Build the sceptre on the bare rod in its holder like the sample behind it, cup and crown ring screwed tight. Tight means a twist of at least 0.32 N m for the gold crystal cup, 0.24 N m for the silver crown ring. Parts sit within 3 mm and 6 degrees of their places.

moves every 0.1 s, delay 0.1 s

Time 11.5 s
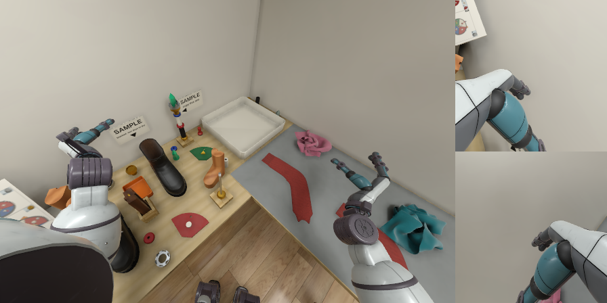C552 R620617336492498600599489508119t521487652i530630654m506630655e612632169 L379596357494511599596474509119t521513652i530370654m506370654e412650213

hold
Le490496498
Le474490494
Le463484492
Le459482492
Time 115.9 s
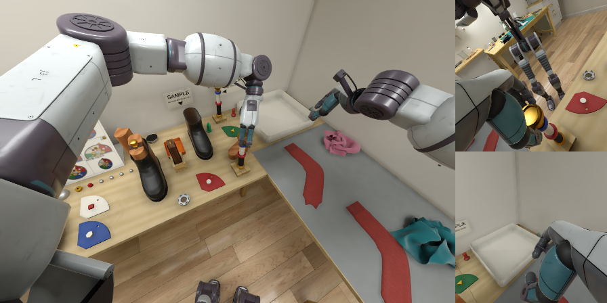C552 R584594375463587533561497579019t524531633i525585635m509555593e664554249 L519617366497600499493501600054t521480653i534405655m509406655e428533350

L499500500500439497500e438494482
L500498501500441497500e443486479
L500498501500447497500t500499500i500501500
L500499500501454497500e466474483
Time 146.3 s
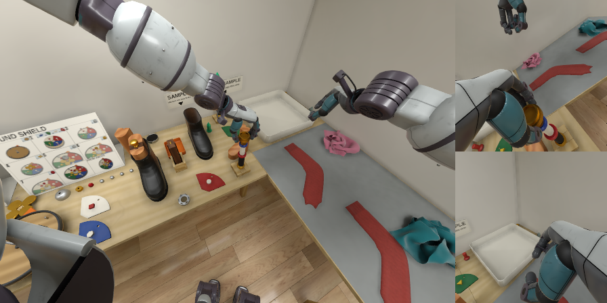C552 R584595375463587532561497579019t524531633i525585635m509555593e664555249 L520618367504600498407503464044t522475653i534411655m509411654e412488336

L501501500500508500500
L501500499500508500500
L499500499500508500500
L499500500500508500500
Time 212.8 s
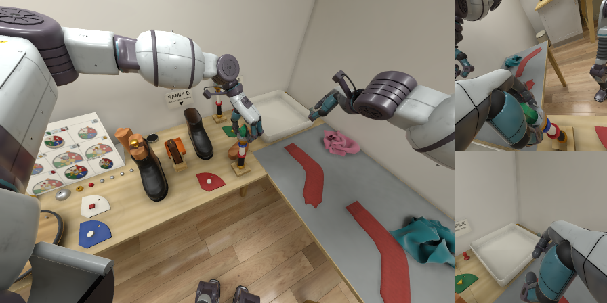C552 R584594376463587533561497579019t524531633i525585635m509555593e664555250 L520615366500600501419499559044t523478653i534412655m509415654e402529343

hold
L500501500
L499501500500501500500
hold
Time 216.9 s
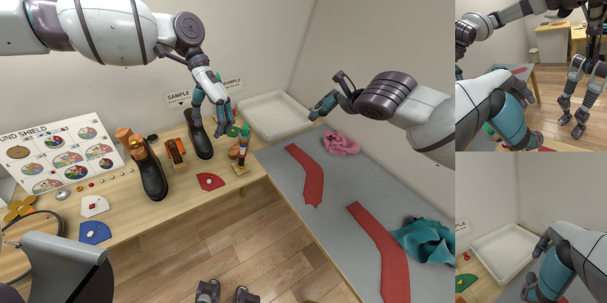C552 R584594376463587533561497579019t524531633i525585635m509555593e664555249 L486584345483594472415500553063t521483653i534401655m509400655e379516328

hold
L501500501500500500500
L500500500
hold
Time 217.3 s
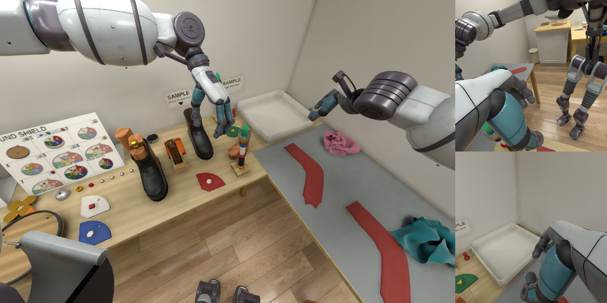C552 R584594376463587533561497579019t524531633i525585635m509555593e664555249 L486584345482594471415500552063t521483653i534401655m509400655e378516328

hold
hold
hold
hold
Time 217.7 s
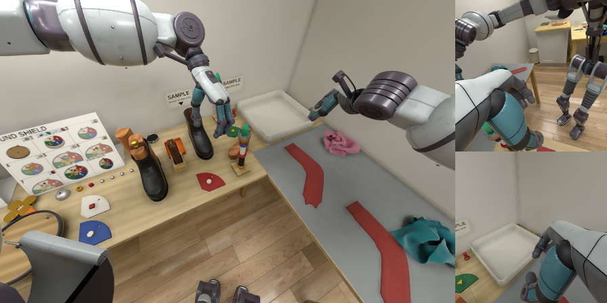C552 R584594376463587533561497579019t524531633i525585635m509555593e664555249 L486584345482594471415500552063t521483653i534401655m509400655e378516328

hold
hold
hold
hold
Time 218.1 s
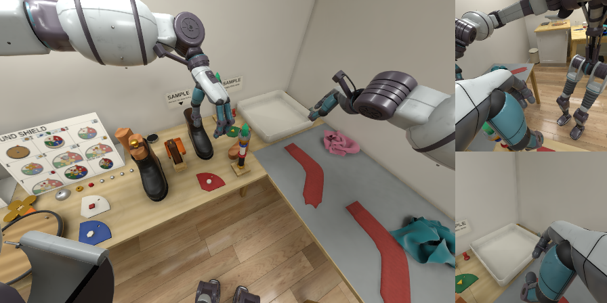C552 R584594376463587533561497579019t524531633i525585635m509555593e664555249 L486584345482594471415500552063t521483653i534401655m509400655e378516328

done
